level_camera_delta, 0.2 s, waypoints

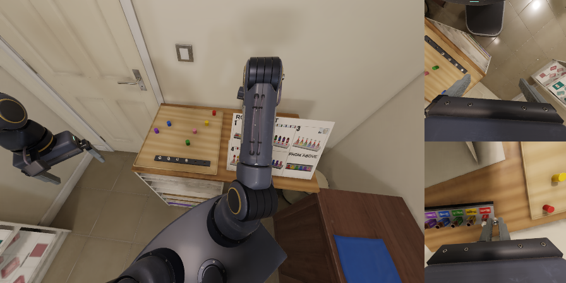R 188 607 648, 0 100 0, -95 0 32, 13. L -391 414 191, 0 100 0, -82 0 -58, 110. Base. Head -35 55. Camera 739, 0 82 57, 100 0 0

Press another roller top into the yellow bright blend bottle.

R550501502500500500487 L500500500
